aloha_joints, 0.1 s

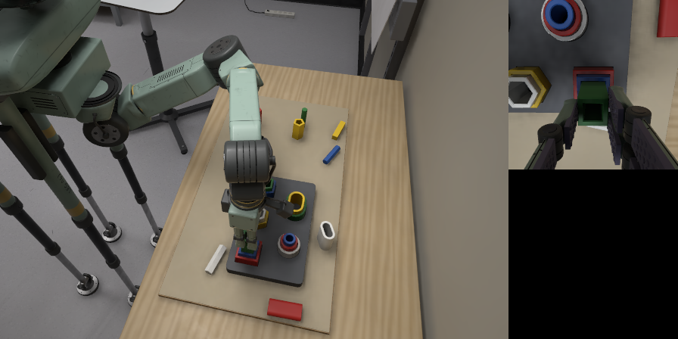R joints -21 115 79 94 64 99 -75, 649 -255 124, 0 0 -100, -4 -100 0, 27. Torso joints 588. Base. Camera 724 -618 820, -10 61 -79, 98 17 0
[-0.363, 2.003, 1.379, 1.641, 1.122, 1.719, -1.311, 0.23, 0.588, 0.000, 0.000, 0.000]

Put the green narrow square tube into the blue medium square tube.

[-0.365, 1.996, 1.385, 1.649, 1.128, 1.711, -1.314, 0.14, 0.588, 0.000, 0.000, 0.000]
